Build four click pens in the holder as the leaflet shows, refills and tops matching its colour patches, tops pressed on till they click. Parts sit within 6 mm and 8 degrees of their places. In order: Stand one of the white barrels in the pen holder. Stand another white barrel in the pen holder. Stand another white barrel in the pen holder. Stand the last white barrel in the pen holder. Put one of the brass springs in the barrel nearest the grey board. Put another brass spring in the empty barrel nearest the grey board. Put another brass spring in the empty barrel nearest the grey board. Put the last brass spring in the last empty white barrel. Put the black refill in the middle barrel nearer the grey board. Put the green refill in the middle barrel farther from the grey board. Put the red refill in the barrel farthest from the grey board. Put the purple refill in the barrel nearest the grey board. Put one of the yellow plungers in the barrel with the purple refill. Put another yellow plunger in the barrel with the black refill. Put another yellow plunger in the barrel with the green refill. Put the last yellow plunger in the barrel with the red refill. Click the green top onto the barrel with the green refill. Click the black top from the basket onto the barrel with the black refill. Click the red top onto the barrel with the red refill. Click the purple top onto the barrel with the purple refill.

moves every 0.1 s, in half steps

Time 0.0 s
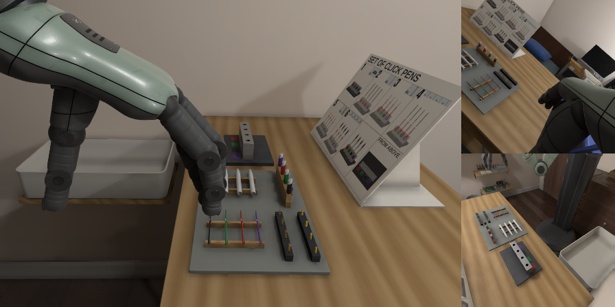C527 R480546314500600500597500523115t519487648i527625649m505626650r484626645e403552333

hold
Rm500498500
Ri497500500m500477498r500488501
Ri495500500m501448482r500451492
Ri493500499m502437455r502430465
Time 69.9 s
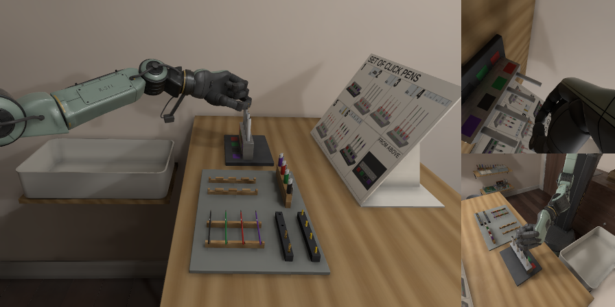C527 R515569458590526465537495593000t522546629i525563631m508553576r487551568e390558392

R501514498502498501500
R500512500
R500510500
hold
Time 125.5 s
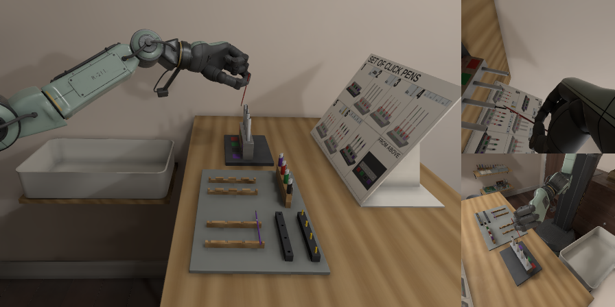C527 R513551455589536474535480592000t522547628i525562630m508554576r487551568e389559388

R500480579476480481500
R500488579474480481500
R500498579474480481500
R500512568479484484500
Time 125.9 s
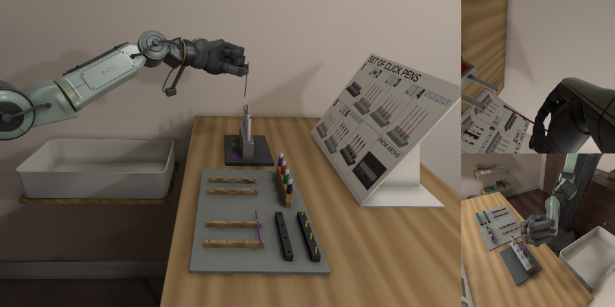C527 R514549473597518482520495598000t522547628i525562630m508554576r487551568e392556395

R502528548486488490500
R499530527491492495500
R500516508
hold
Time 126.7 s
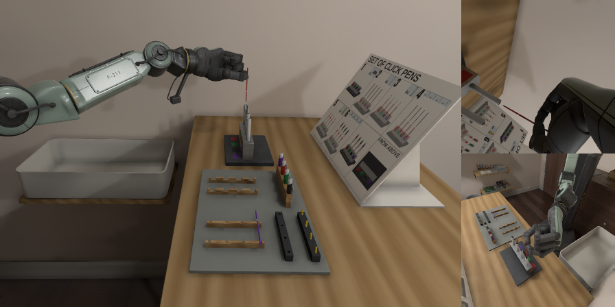C527 R514554478598515486515500599000t522547628i525562630m508554576r487551568e393555398

R500518500
R500520500
R499526502
R498536499
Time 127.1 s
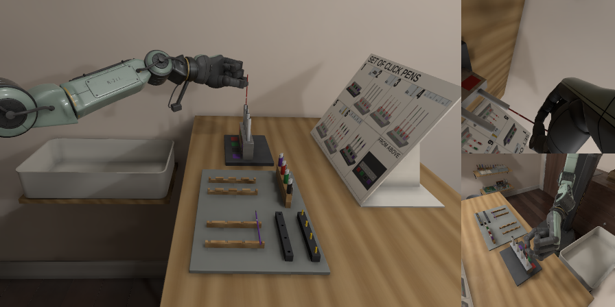C527 R514559478598514486514498599000t522547628i525562630m508554576r487551568e393555397

R498542501
R498544501
R498538501
R499530502
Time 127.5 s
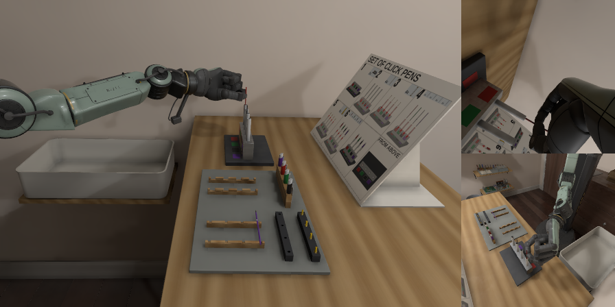C527 R514568479598514486514498599000t522547628i525562630m508554576r487551568e392555397

R500522500
R500514500
R500508500
hold
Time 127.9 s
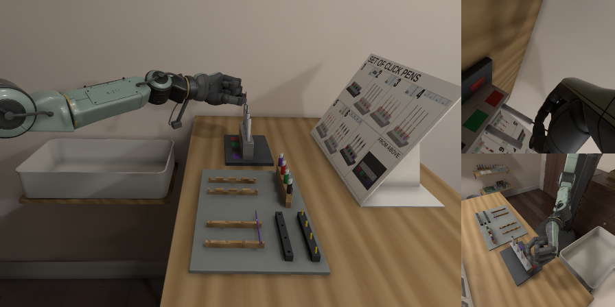C527 R514571479598514486514498599000t522547628i525562630m508554576r487551568e392555397

hold
hold
Rt500503499i500497499
Rt500499500i500499500
Ri500501500
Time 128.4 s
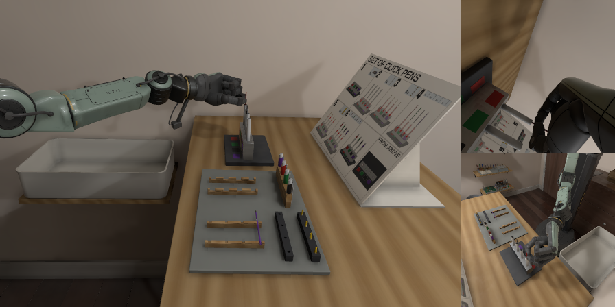C527 R514571479598514486514498599000t522547629i525562631m508554576r487551568e392555397

hold
Rt500499500i500502500
Rt500497500i499504500m500499503r500499502
Rt500494500i499508500m500498508r500498506
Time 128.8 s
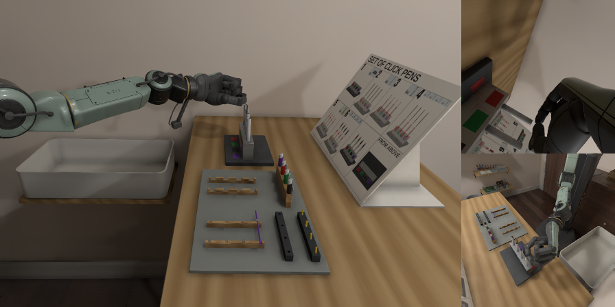C527 R514571479598514486514498599000t522545628i525565631m508553577r487551569e392555397

Rt500494500i499508500m500498509r500499506
Rm500500507r500499507
Rt500499500m499500506r500499506
Rm499500503
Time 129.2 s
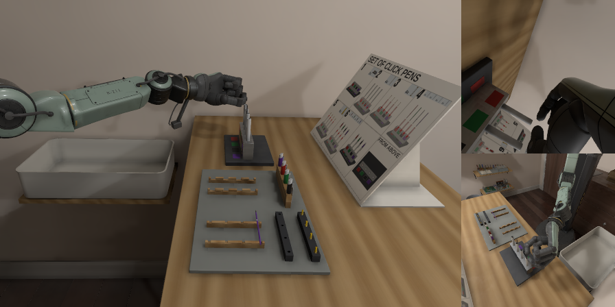C527 R514571479598514486514498599003t522540628i524572631m508552587r487549577e392555397

Rm500500503
hold
hold
R481494503
R462488502501502502500
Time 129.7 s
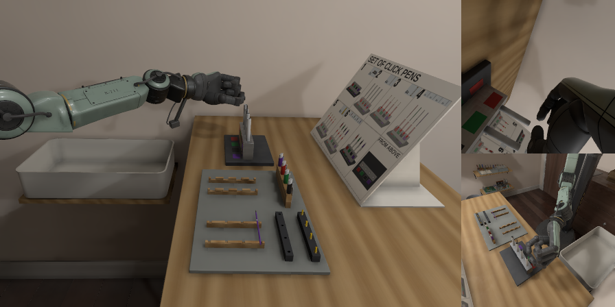C527 R511570479598515486514498599003t522540628i524572631m508552589r487549579e391556396

R460480485507506506500
R472474466512510509500
R491486442519514513500
R506500425524518517500
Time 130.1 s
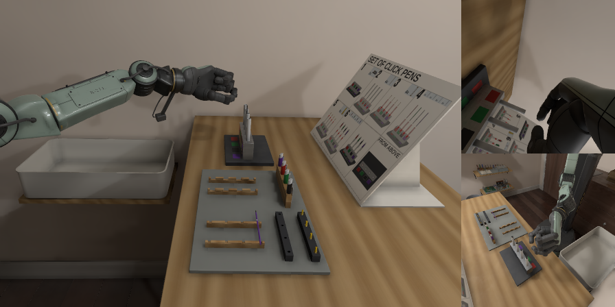C527 R506567470595525480523489597003t522540628i524572631m508552589r487549579e386559391

R511506420524520519500
R513504421524520519500
R511506420526520519500
R512504418526520517500
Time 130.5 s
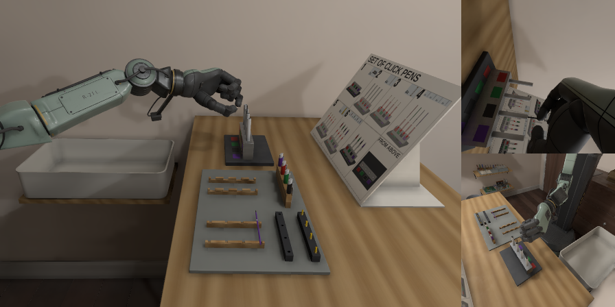C527 R508569452586543474539475588003t522540628i524572631m508552589r487549579e383562385

R513506419524520517500
R513508419524520519500
R512510418526520519500
R512508418526520519500
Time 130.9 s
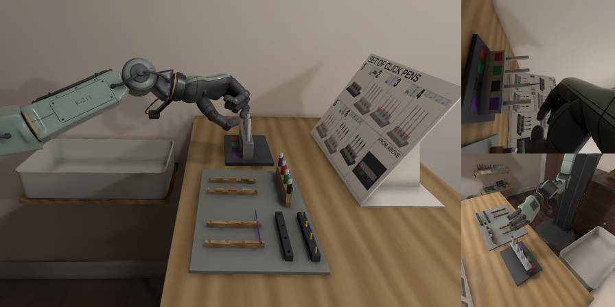C527 R510572434575560473555465575003t522540628i524572631m508552589r487549579e382563379

R513508419524520519500
R513512419524518519500
R513514421526518519500
R512512418526520519500
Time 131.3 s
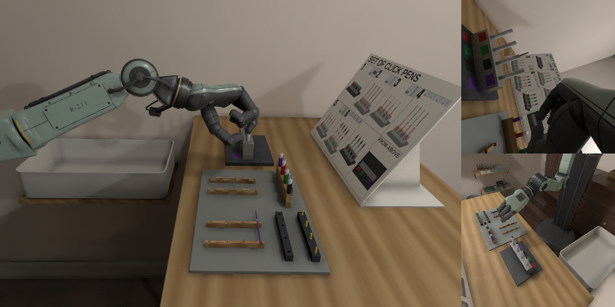C527 R512575416561576477570461559003t522540628i524572631m508552589r487549579e382564374

R512512418524520519500
R512516418524520519500
R513516419526520519500
R513516419526518519500
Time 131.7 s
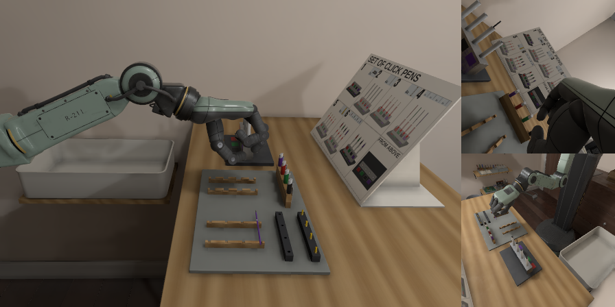C527 R514579398547587486583462540003t522540628i524572631m508552589r487549579e383564370

R512518418524518519500
R512520416524520519500
R512520418524520519500
R512520418526518519500
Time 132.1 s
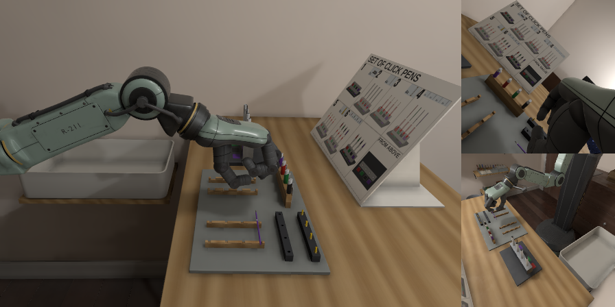C527 R516584381532595498593469521003t522540628i524572631m508552589r487549579e387563366

R512522416526518519500
R512524418524518519500
R509528436519516515500
R506530454511512511500
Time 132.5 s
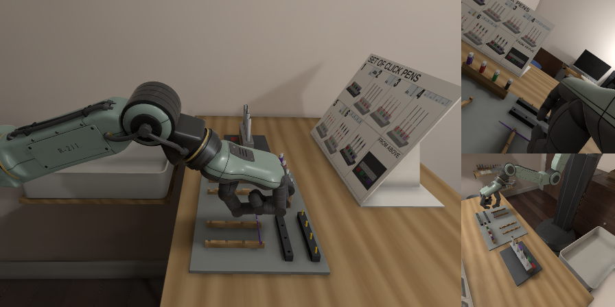C527 R517590365520597511598479505003t522540628i524572631m508552589r487549579e393561360

R504518478507506506500
R502504494
hold
hold
R498518499498500499500
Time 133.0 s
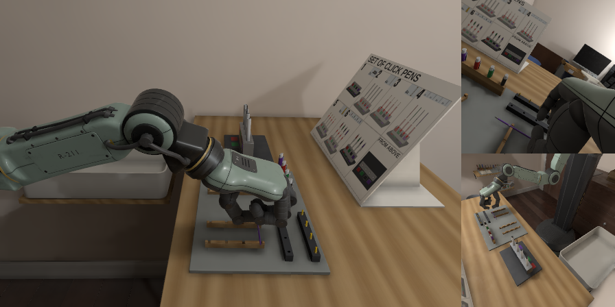C527 R518591364519597513598481503003t522540628i524572631m508552589r487549579e394561359

R498534499
R499536502
R499530502
R498528499
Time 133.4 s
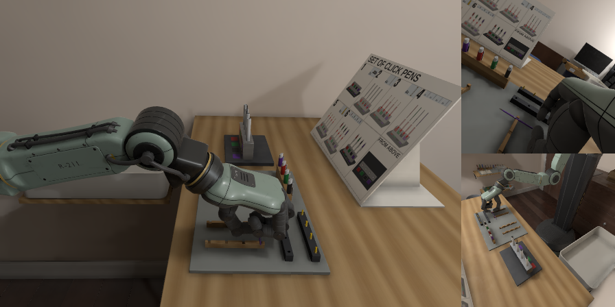C527 R517599364519597512598481503003t522540628i524572631m508552589r487549579e393561359

R500522500
R500512500
hold
hold
Rt500503500i501496500
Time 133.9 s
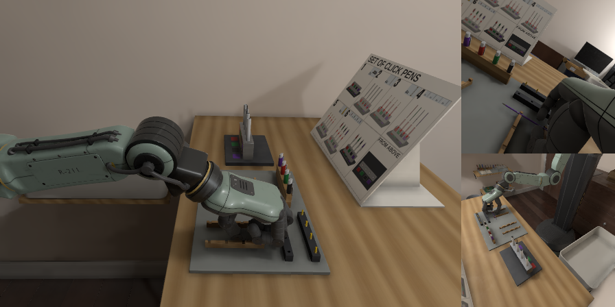C527 R517601364519597512598481503003t523540628i524572631m508552589r487549579e392561359

Rt500505500i501495500
Ri500495500
Rt499504500i500495500
Rt499503500i500495500
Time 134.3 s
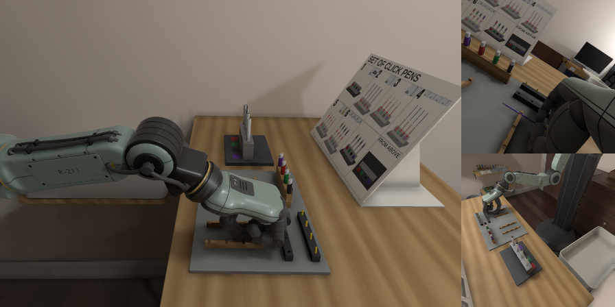C527 R517602364519597512598481503000t523545629i525567631m508552589r487549579e392561359

Rt499503500
Rt499504500
Rt499500499
R500496500t500501498i501497498m500500499r500500499
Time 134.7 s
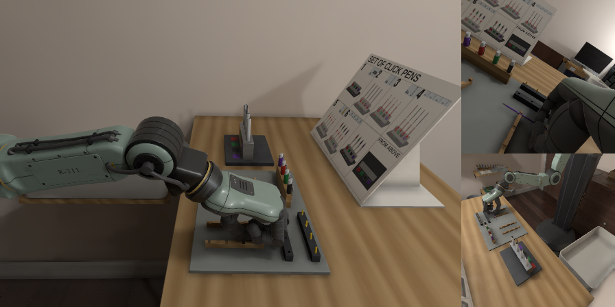C527 R517601364519597512598481503000t523548629i525564631m508552589r487549579e392561359

R501488498t500502498i501496497m500500497r500500497
R500476500m500500496r500500496
R500466500t500503499i500497499m500500496
R500462500t500501500i500498500m500500496r500500497
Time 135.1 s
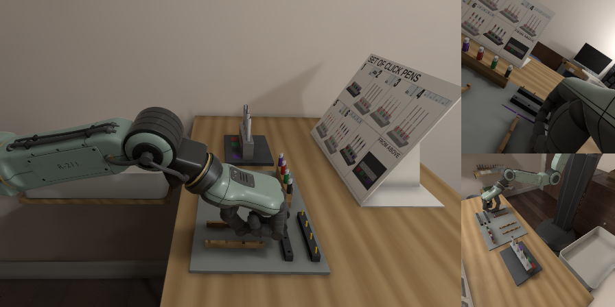C527 R517597363519597512598480503000t522548628i525562630m508552585r487549576e393561359

R500458500m500500496r500500497
R500468500r500501497
R500486500t500503499
hold
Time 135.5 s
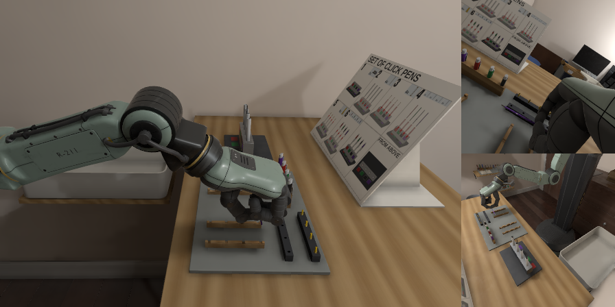C527 R517590363519597512598480503000t522547628i525562631m508552581r487549572e394561359

hold
R499490520491494495500i500498499
R499478543482488489500
R497474557475486485500
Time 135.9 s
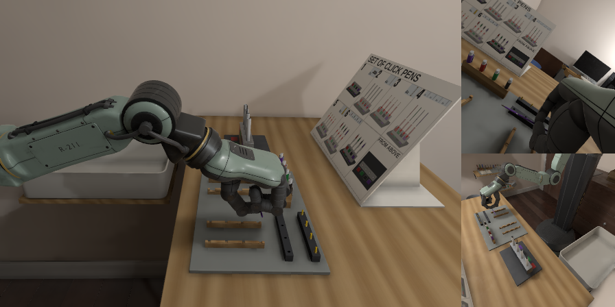C527 R517588368522597507597477509000t522548629i525562631m508552581r487550572e393561361

R496472561474484483500
R494472562474484483500
R496472561476484483500
R496472561476484483500
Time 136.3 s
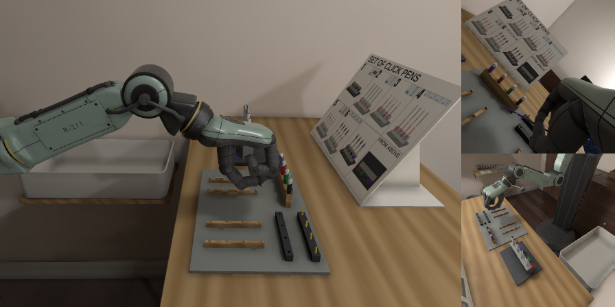C527 R517582380535593491591468525000t522548629i525562631m508552581r487550572e389563366

R496472561474482483500
R494474562474482483500
R494474561474484483500
R497472559474484483500
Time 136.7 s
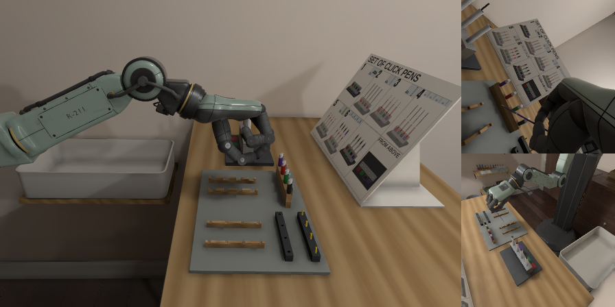C527 R517575393549584477582464544000t522548628i525562631m508552581r487550572e386563370

R496474561476484483500
R496474561476484483500
R497474559474484483500
R495474559474484483500
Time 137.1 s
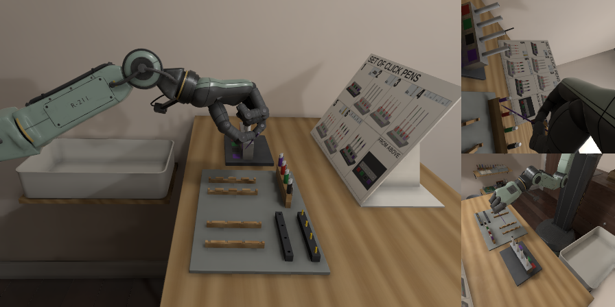C527 R517569406562572468572465560000t522548628i525562631m508552581r487550572e385563373

R495474559475482485500
R497474559475482485500
R497474559474484483500
R495476557474484483500t501504498m500501498r500501499
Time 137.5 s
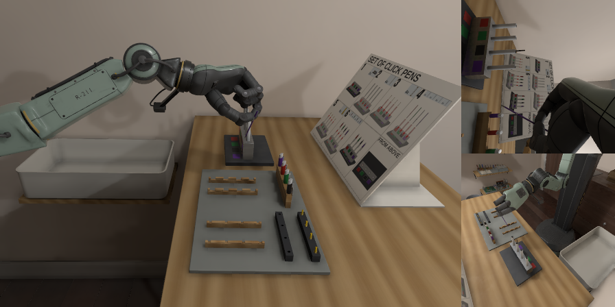C527 R516562419574556464559471575000t522548628i525562631m508552581r487550572e385563377

R495474557476484483500t501503498
R497474557476482483500t501504498
R497476557474482483500i500497498m500500499r500500499
R497476557474484483500t502505497i501496498m500500498r500501498
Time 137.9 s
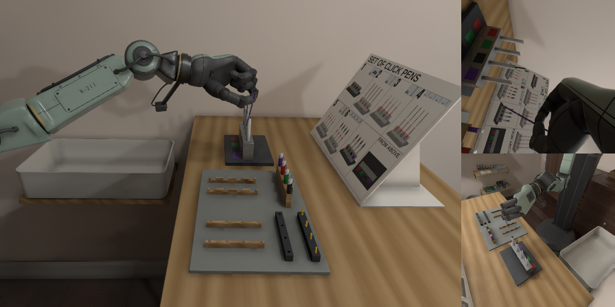C527 R516556432585538464545480587000t522548628i525562631m508553579r487551571e386562381

R497476557476484483500t502506497m500500497r499501497
R496480555476482483500i501495497
R497486551475484485500m500501498
R499500541480488489500
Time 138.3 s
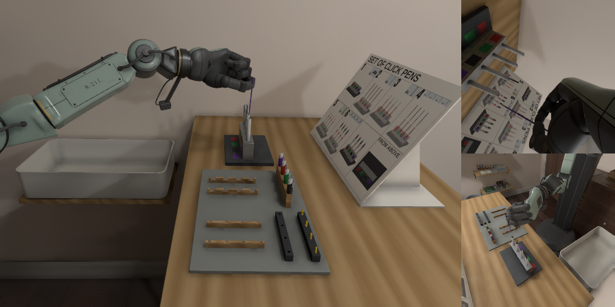C527 R516551444593521469533493594000t522548629i525562631m508554576r486552568e387561384

R499512529486490490500i500496498
R498514516t501505497i500497498
Rt501503498i500498499m500499501
Rm500499503r501499502
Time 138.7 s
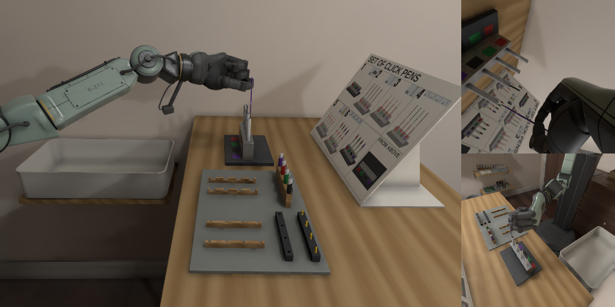C527 R516553449595514472529498596000t522548628i525562631m508554576r486552568e387561385

Rm500499503
Rm500500503r500499503
R500508500499500502500
R498516499497500503500
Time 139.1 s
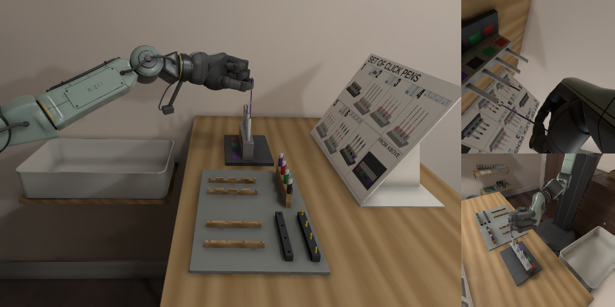C527 R516553448595515472529498596000t522548628i525562631m509553580r486550571e387561385

R498524499
R500528500
R500538500
R498550499
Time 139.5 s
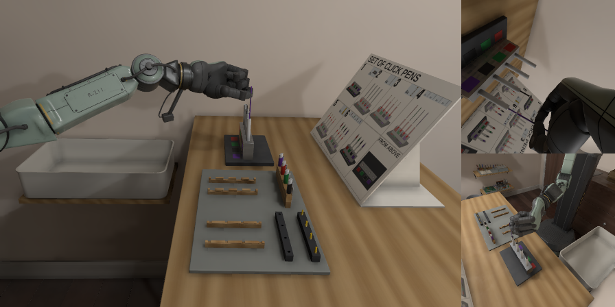C527 R515560448595516472529500596000t522548628i525562631m509553580r486550571e386561384

R498548501
R498540501
R500530500
R500520500
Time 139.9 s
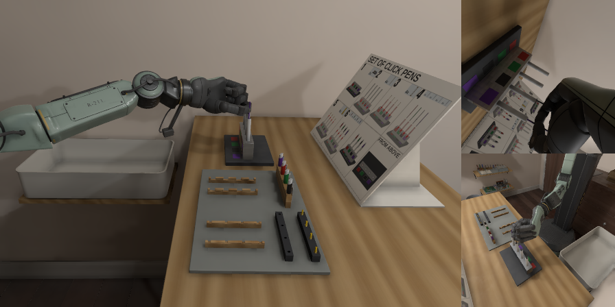C527 R515569449595516472529500596000t522548628i525562631m509553580r486550571e385562384

R500510500
hold
hold
hold
Rt500501499i500499500
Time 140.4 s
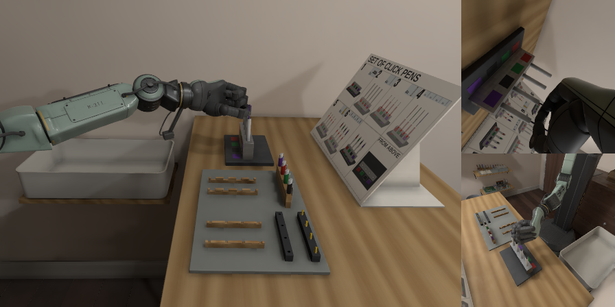C527 R515570449595516472529500596000t522548628i525562631m509553580r486550571e385562384

Rt501500500i500499500
Rt500499500i500501500
hold
Rt500499500i500502500
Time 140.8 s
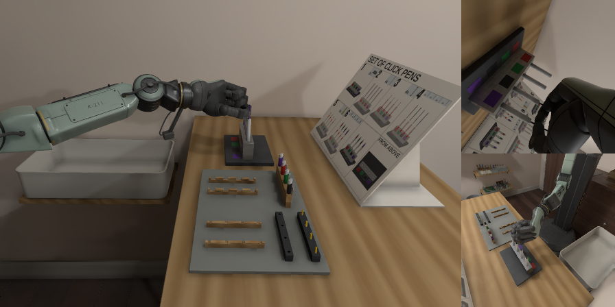C527 R515570449595516472529500596000t522547629i525563631m509553580r486550571e385562384

Rt500497500i499505500m500500502r500499502
Rt500493500i499508500m500498504r500499505
Rt500493500i499508500m500498505r500499506
Rt500496500m500498505r500499505
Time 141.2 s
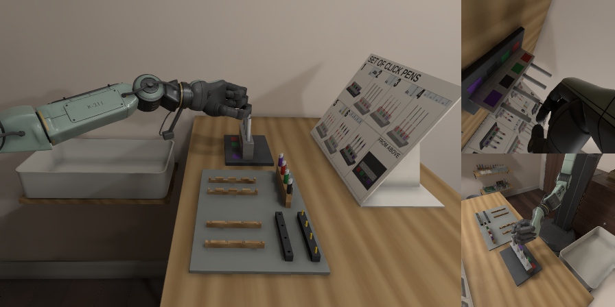C527 R515570448595516472529500596000t522541629i525569630m509552584r486549576e385562383

Ri499505501m499500503r500499503
Rt500501500m499500503
Ri499505501m500501502r500500501
Rm500501502
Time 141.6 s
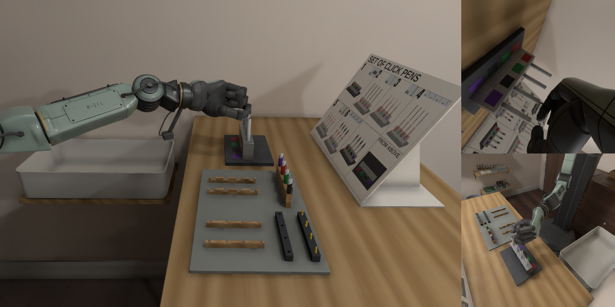C527 R515570448595516472528500596002t522540629i524571630m508552588r486548579e385562383

Rm500501502
Ri499505502
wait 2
R483494508
R466488510502502501500i499505502
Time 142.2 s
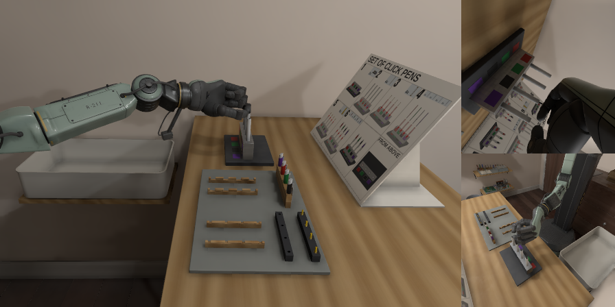C527 R513570449595516472528500596004t522541629i524574631m508552590r486548579e384562383

R471480494505510503500i500501500
R486476474507518504500i501497499
R509488453511524507500
R527504437514530510500
